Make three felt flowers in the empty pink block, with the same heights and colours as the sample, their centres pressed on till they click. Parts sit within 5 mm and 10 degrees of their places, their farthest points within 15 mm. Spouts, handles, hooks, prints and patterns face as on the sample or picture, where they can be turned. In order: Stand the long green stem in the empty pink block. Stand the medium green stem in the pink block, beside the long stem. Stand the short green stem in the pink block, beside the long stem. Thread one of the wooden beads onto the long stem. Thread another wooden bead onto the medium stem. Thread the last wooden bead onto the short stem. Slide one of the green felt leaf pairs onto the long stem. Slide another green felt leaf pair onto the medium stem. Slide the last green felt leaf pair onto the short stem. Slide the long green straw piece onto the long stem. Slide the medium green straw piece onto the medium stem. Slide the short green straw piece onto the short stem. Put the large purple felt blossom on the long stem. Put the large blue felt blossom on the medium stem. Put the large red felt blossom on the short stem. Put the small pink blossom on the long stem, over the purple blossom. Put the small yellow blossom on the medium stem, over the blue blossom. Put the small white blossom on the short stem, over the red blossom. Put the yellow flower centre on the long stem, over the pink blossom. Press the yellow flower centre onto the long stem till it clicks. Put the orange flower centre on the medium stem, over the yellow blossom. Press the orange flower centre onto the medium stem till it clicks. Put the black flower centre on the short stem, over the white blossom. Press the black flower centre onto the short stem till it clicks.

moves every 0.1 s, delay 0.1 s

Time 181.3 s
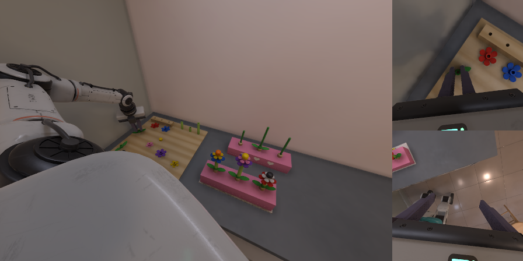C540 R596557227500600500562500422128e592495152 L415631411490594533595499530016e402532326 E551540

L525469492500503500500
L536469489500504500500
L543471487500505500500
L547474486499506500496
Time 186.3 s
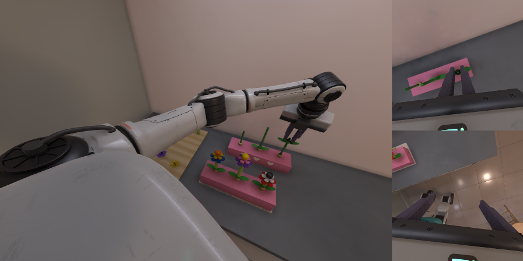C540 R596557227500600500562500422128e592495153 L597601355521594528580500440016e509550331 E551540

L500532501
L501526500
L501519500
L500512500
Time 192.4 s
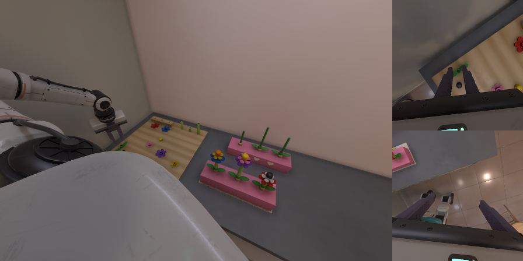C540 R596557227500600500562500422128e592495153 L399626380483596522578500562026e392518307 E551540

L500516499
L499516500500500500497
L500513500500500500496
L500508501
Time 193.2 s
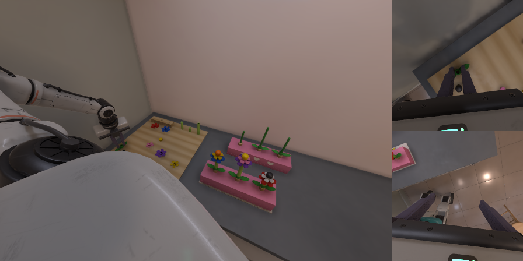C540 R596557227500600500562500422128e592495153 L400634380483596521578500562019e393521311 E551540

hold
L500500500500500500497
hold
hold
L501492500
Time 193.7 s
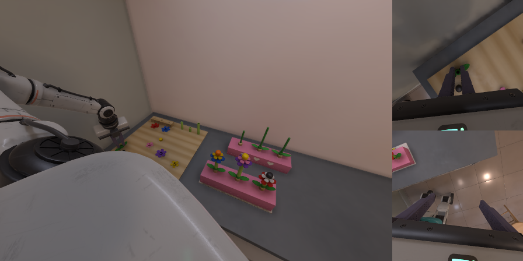C540 R596557227500600500562500422128e592495153 L400634380483596521578500562016e393521311 E551540

L503484500500501500500
L512475499500504500500
L524468499500507500500
L537467498500509500500
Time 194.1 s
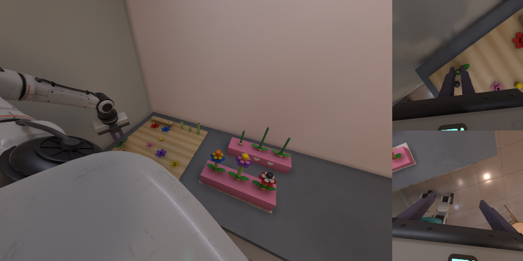C540 R596557227500600500562500422128e592495153 L403626380484596522581500559015e393519308 E551540

L545471498500511500500e499497496
L549475498500513500500
L551478499500514500500
L552480498500515500500
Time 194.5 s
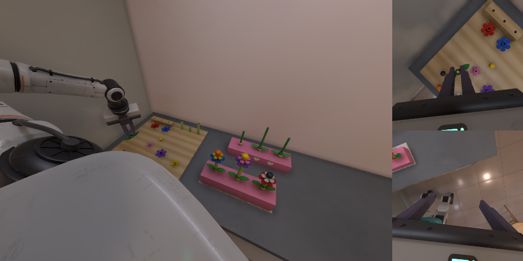C540 R596557227500600500562500422128e592495153 L423613379488596525590500544015e392516306 E551540

L553482498499515500500
L554484498499516499500
L555485498500518499500
L554486498500518500500
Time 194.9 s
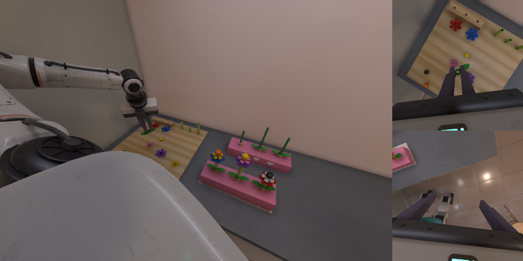C540 R596557227500600500562500422128e592495153 L446605378494596527598500521015e395519312 E551540

L555487498500518500500
L555488498500519499500
L555488498500519499500
L555488498500519500500
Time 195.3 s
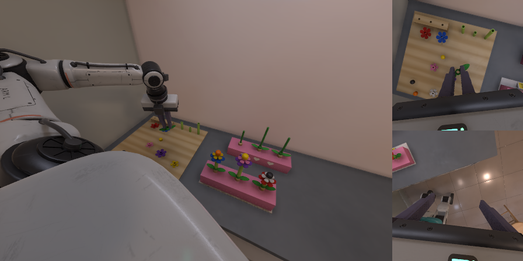C540 R596557227500600500562500422128e592495153 L470600377502596528600500493015e401526323 E551540

L556489498500519500500
L556490498500518500500
L555491498500518500500
L556492498500518499500
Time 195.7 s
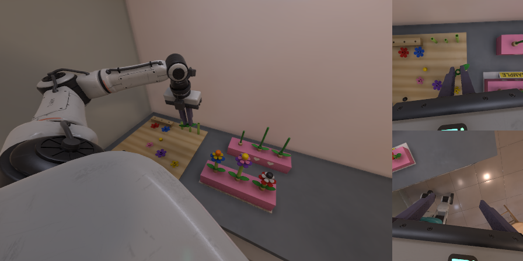C540 R596557227500600500562500422128e592495153 L494595376509596525594500466015e415540337 E551540

L556492498501518499500e546522520
L556493498501517500500e549517517
L556493498501516500500e552512514
L556495498500515500500
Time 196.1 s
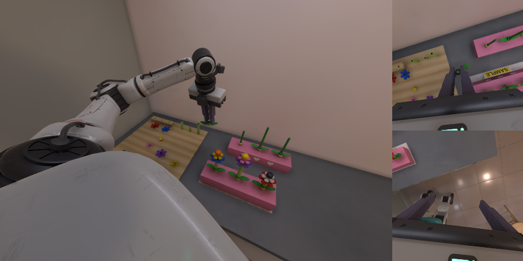C540 R596557227500600500562500422128e592495153 L519591375516596522582500442015e436550346 E551540

L556495498500514499500
L555497498501512499500
L553498498501511499500
L545501498500509500500
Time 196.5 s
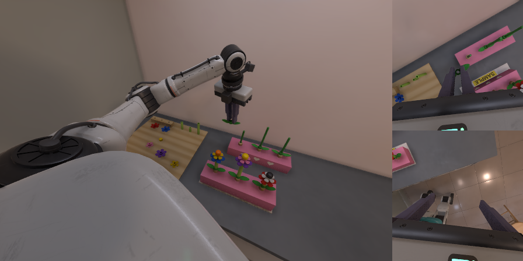C540 R596557227500600500562500422128e592495153 L543590374520596519568500427015e459553349 E551540

L536504499500506500500
L523507500501504499500
L512508500
L505506500
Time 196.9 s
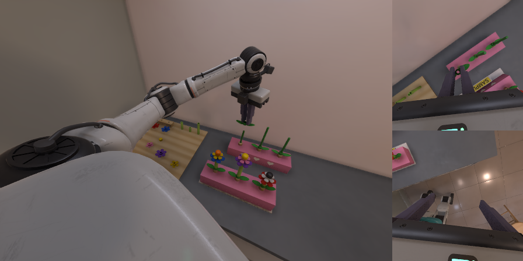C540 R596557227500600500562500422128e591495153 L556592374521596517562500421015e473553348 E551540

hold
hold
hold
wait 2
L500506500
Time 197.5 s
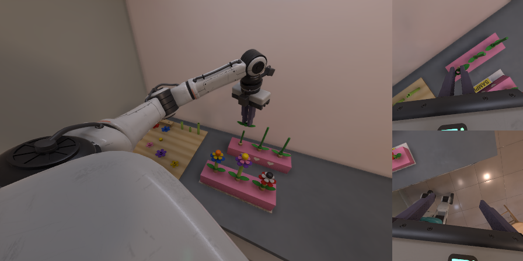C540 R596557227500600500562500422128e592495153 L557593374522596517562500421015e474554348 E551540

L499513500500501500500
L499516500
L499516500
L500513500
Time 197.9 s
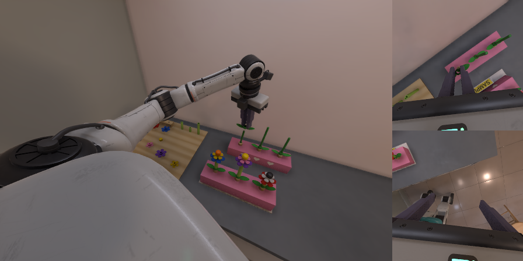C540 R596557227500600500562500422128e592495153 L557597374522596517561500421015e473556347 E551540

L500510500
L500511501
L500515501
L500524500
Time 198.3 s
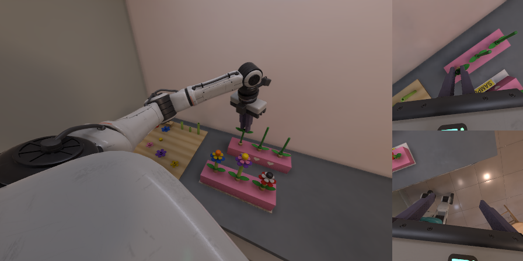C540 R596557227500600500562500422128e592495153 L557602374522596517561500421015e472558347 E551540

L500530500e495510498
L500529501e495509498
L499523501e495508498
L499516500e498505499
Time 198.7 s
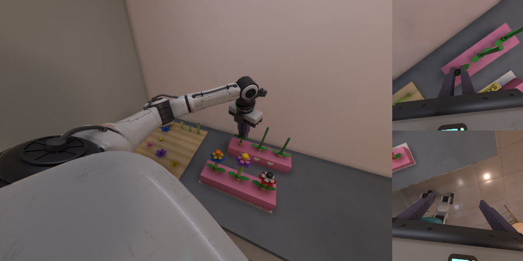C540 R596557227500600500562500422128e592495153 L557614374522596517561500421015e470562346 E551540

L500510500
L500505500
hold
hold
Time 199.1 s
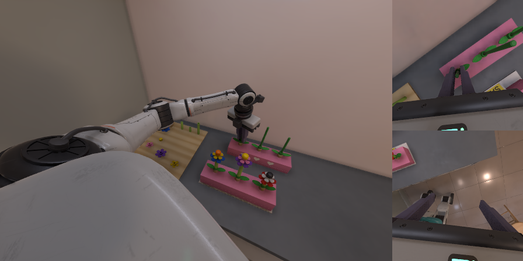C540 R596557227500600500562500422128e592495153 L557619374522596517561500421016e470564346 E551540

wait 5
L501499500500500500511
hold
L500500500
hold
hold
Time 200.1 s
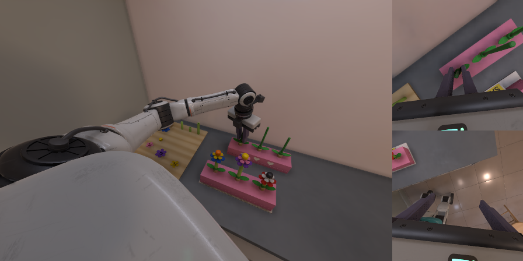C540 R596557227500600500562500422128e592495153 L557618374522596517561500421027e470564346 E551540

hold
L498498498
L495493496
L490487493
L486482489
